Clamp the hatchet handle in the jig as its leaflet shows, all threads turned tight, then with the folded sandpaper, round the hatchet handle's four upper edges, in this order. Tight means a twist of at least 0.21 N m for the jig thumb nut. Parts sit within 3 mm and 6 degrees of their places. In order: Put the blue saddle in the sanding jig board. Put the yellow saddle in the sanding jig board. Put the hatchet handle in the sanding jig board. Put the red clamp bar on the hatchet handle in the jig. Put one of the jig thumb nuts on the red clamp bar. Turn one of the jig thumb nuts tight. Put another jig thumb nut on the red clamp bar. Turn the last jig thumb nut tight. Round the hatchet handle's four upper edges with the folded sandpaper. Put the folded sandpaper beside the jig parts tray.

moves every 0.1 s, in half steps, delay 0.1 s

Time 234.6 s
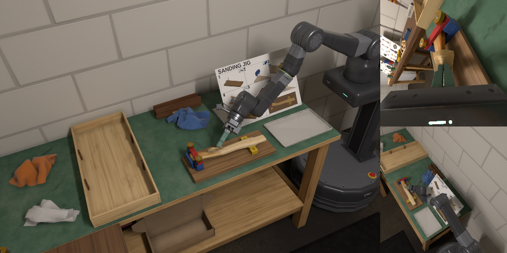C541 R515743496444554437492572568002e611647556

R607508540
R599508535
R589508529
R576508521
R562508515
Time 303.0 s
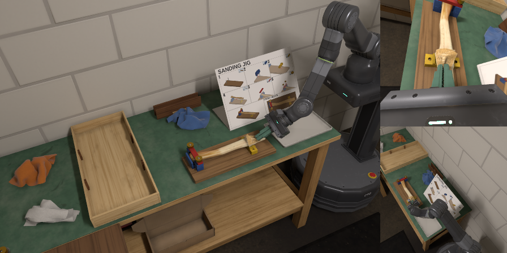C541 R555743505423564492462464585002e631628546

R521506512
R488506497
R467508487
R457508485
R469508490
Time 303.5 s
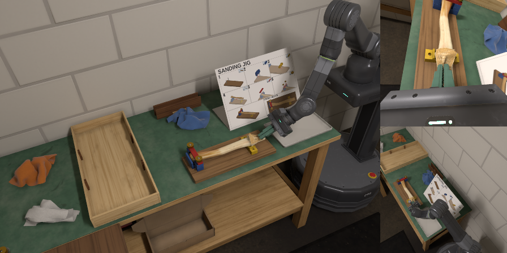C541 R554743505424564493462464585002e630629546

R485508496
hold
hold
hold
R488498494
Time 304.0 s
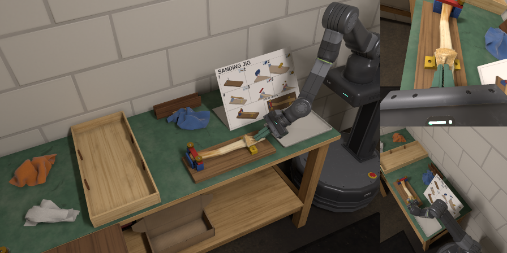C541 R552743503424564493462464585002e630630545

R478488486
R462488480
R456492481
R466502489499500503500
R481508498
